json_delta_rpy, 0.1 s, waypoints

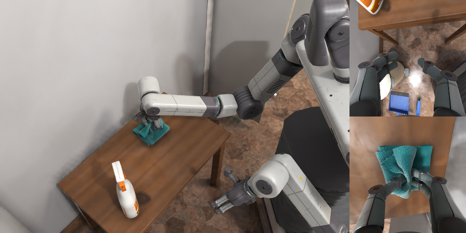R 715 -283 492, 6 -7 -100, 65 -75 9, 6, tips 0 -11 145, 12 12 146, -12 12 146. L 494 104 570, 46 -18 -87, -72 -65 -25, 42, tips 0 30 145, 12 -29 147, -12 -29 147. Camera 646 531 1567, -2 -62 -78, -100 8 -3

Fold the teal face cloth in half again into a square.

{"right": {"position": {"x": 1.9, "y": -2.0, "z": 0.0}, "rotation": {"roll": -0.2, "pitch": -0.3, "yaw": 0.0}, "grip": 0.11, "thumb": {"thumb_x": 0.0, "thumb_y": -5.0, "thumb_z": 1.0}, "index": {"index_x": 0.0, "index_y": 4.0, "index_z": 1.0}, "middle": {"middle_x": 0.0, "middle_y": 4.0, "middle_z": 1.0}}, "left": {"position": {"x": -0.5, "y": -0.1, "z": -0.2}, "thumb": {"thumb_x": 0.0, "thumb_y": -0.3, "thumb_z": 0.0}, "index": {"index_x": 0.0, "index_y": -0.1, "index_z": -0.1}, "middle": {"middle_x": 0.0, "middle_y": -0.1, "middle_z": -0.1}}}
